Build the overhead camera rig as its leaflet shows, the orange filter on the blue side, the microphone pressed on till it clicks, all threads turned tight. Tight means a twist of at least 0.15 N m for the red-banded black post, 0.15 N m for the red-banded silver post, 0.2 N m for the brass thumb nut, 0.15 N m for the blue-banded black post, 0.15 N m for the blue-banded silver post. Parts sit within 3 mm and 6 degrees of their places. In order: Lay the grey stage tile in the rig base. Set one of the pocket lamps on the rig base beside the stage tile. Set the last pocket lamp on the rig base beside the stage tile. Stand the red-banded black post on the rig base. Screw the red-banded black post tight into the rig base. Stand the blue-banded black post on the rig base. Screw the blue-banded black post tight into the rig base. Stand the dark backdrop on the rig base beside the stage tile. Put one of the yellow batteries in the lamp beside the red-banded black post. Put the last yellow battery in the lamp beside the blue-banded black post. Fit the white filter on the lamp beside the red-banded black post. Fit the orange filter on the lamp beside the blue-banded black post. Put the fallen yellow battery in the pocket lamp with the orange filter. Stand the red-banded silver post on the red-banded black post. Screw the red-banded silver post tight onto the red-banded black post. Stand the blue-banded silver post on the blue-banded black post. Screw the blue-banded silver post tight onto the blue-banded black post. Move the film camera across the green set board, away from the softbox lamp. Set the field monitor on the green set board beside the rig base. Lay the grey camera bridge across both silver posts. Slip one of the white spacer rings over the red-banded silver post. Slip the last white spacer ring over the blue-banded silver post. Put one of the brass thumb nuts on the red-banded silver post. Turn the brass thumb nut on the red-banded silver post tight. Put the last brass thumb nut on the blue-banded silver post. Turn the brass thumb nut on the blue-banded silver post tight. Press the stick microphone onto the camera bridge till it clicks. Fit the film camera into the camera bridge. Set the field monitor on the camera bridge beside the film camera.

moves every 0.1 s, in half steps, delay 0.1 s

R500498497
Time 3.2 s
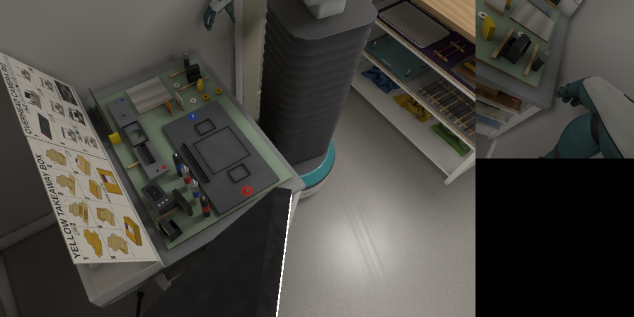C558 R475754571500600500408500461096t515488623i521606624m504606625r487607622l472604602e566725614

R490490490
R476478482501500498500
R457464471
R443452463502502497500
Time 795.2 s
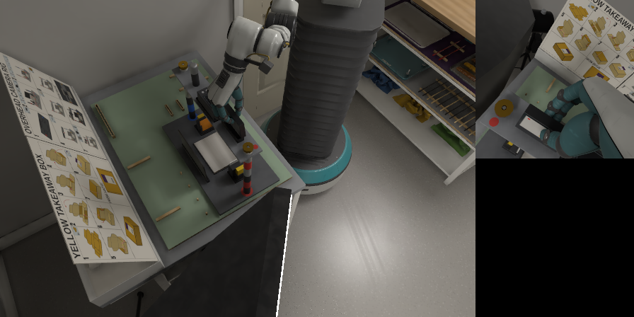C558 R491698402522598497422515439010t518534625i525560625m510558625r490543556l478542551e528689480

R501494506494500495500
hold
hold
hold
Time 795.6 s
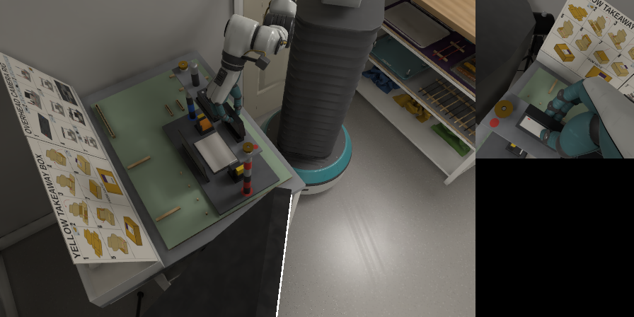C558 R490698402524597494423515438010t518534625i525560625m510558625r490543556l478542551e526691481

R506496502499500504500
R509494502497500510500
R510494503498500516500
R512492504500500517500
R513494502500500517500
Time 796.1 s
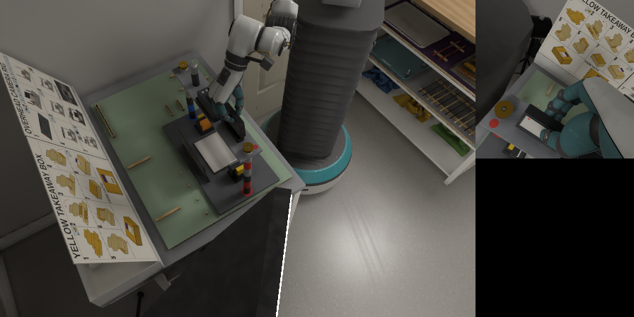C558 R491698402518598493422510438010t518534625i525560625m510558625r490543556l478542551e529692482

R512496504498500516500
R510498503499500514500
R508498503499500512500
R506500502
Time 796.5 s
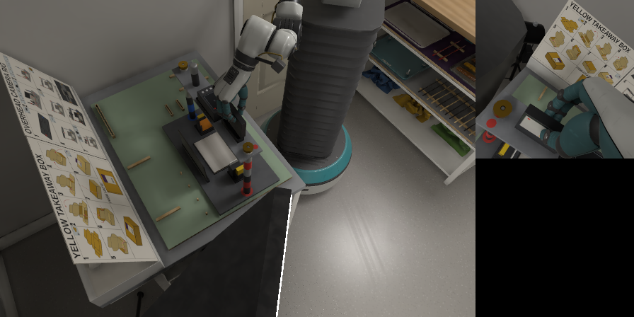C558 R492698403508599492421501438010t518534625i525560625m510558625r490543556l478542551e533695482

R503502502
R503502502
R505502504
R505500504501500498500
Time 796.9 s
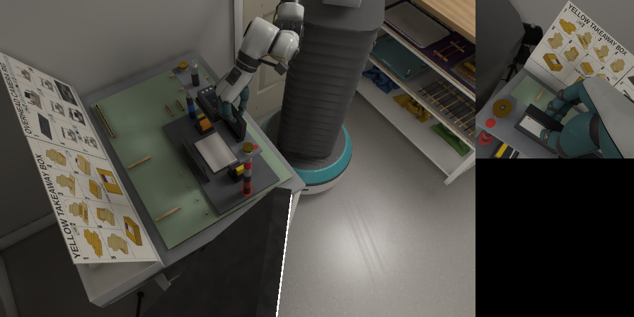C558 R493699403505600492421499438010t518534625i525560625m510558625r490543556l478542551e535696483

R502500501505500494500
R497500498507500490500
R495500494507500488500
R495500494508502486500
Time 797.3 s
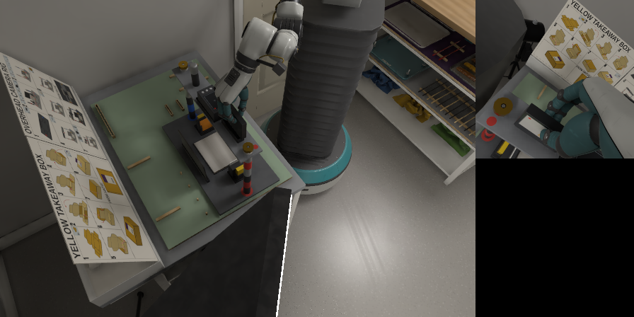C558 R492699403509599494421503438010t518534625i525560625m510558625r490543556l478542551e533694482

R494500495510502487500
R496502495507500490500
R501502496504500495500
R503496502500500500500
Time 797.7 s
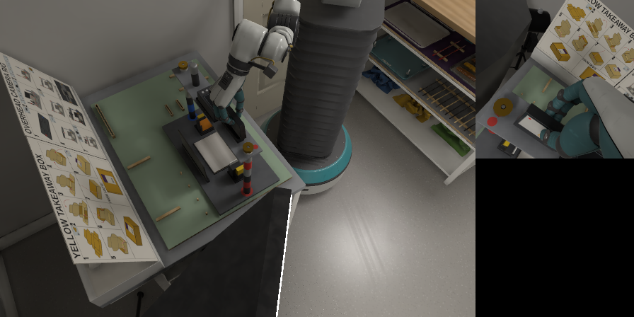C558 R491699401517599500422513439010t518533625i525560625m510558625r490543556l478542551e529689480

hold
hold
hold
hold
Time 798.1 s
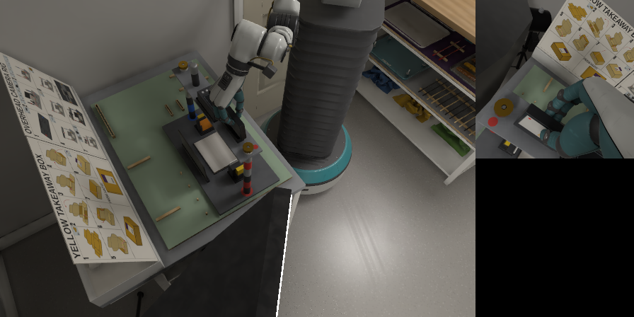C558 R491699401518598500422514439010t518534625i525560625m510558625r490543556l478542551e529689480

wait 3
R503498502t499529488
R503496502
R503494502
hold
R503494500
R503492500
